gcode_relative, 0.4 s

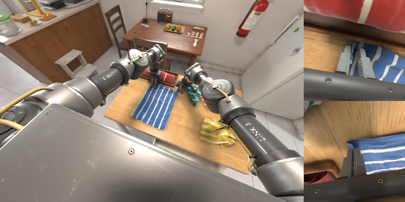R 653 29 867, 3 31 -95, -100 0 -3, 2. L 686 233 876, 5 0 -100, 0 -100 0, 16. Base. Camera 115 26 1519, 50 20 -84, 37 -93 0

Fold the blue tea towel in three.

T1 G91 G1 X0.0 Y0.0 Z0.0 A0.0 B0.0 C0.0 S0.2
T2 G91 G1 X0.0 Y0.0 Z0.0 A0.0 B0.0 C0.0 S8.9
